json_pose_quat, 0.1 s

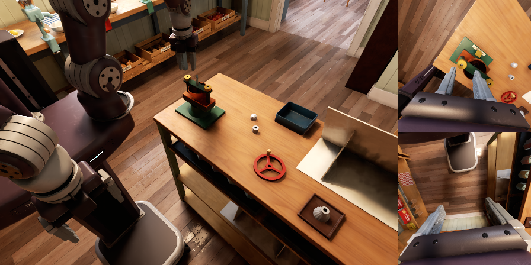R 285 -10 265, 0 0 -100, 0 100 0, 94. L 9 547 225, 0 1 -100, 90 43 1, 41. Base. Camera 579 22 693, -48 46 -75, 75 66 -7
{"right": {"position": [0.285, -0.010, 0.265], "rotation": [0.001, 0.000, -1.000, 0.000], "gripper": 0.094}, "left": {"position": [0.009, 0.547, 0.225], "rotation": [0.001, -0.536, -0.844, -0.005], "gripper": 0.041}, "base": [0.000, 0.000, 0.000]}

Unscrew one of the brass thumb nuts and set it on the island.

{"right": {"position": [0.285, -0.009, 0.265]}, "left": {"position": [-0.001, 0.546, 0.199], "rotation": [0.004, -0.547, -0.837, -0.002]}}
